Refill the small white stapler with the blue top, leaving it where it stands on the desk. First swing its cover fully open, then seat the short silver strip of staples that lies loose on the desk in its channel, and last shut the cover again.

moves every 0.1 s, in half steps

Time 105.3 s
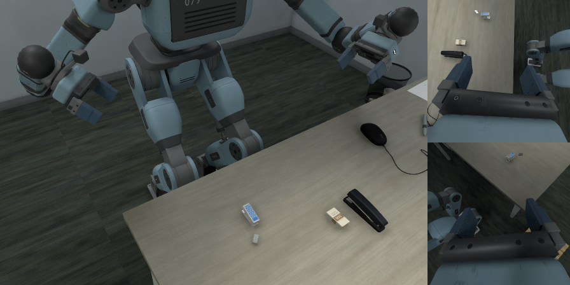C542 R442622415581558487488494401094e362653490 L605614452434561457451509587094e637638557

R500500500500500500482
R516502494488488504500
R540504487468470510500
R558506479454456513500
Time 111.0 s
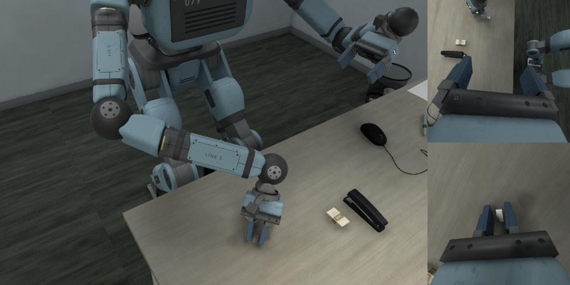C542 R536682361483582445405500530023e448623405 L605614452434561457451509587094e637639557

hold
R500500500500500500496
hold
R500500500500500500496
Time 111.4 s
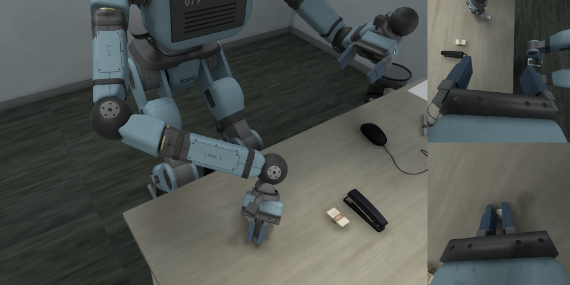C542 R536682361483582445405500530013e448623405 L605614452434561457451509587094e637639557

hold
R500500500500500500497
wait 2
R494488502500484500500
R488478504500466500500
R482482504500458498500e442476483
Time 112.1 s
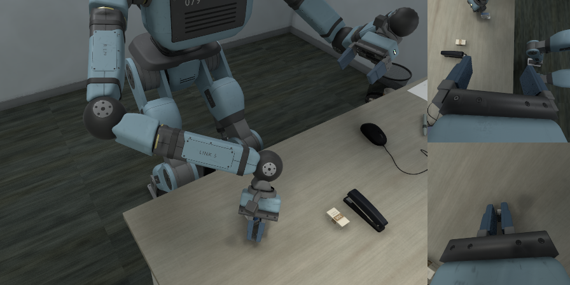C542 R535680361487582444402500521013e442621403 L605614452434561457451509587094e637639557

R480490504500456500500
R480496506502454500500
R480500508502454500500
R478504508500454500500
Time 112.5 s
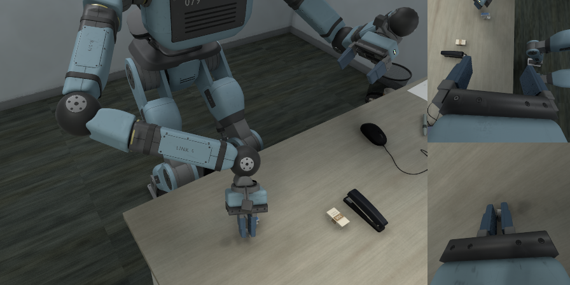C542 R530678363510582444402500483013e429617401 L605614452434561457451509587094e637639557

R478504508500454500500
R478508506500460500500
R482512506500466500500
R488514504500480500500
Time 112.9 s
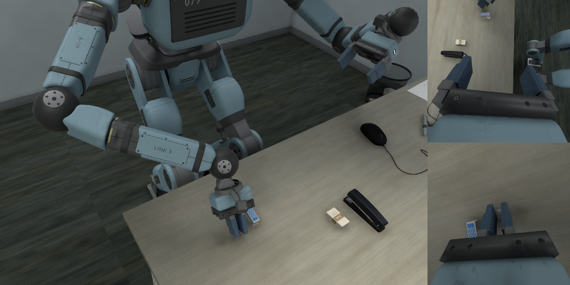C542 R526679364525582448410500456013e418614401 L605614452434561457451509587094e637639557

R494514500
R498510500
hold
R500500500
hold
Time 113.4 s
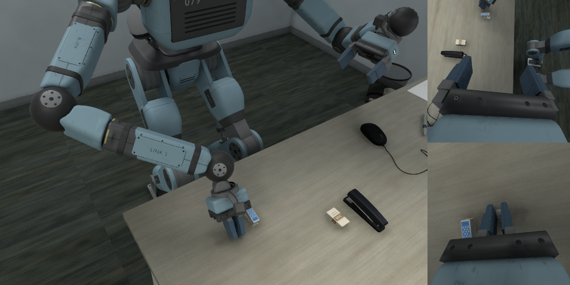C542 R525682365528582450413500451013e417615402 L605614452434561457451509587094e637639557

R500500500502500500510
hold
hold
hold
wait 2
